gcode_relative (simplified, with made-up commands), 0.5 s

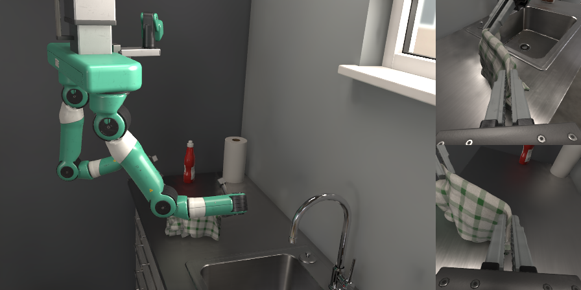R 391 -184 161, 18 86 -48, 98 -15 11, 8. L 277 -71 165, 44 -77 -46, -86 -51 4, 6. Base. Camera -408 -1464 927, 50 80 -33, 86 -51 6

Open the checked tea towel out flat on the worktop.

T1 G91 G1 X29.7 Y29.8 Z-37.9 A-7.9 B0.1 C-3.4 S5.5
T2 G91 G1 X26.1 Y30.2 Z-38.0 A5.1 B2.4 C5.5 S4.8
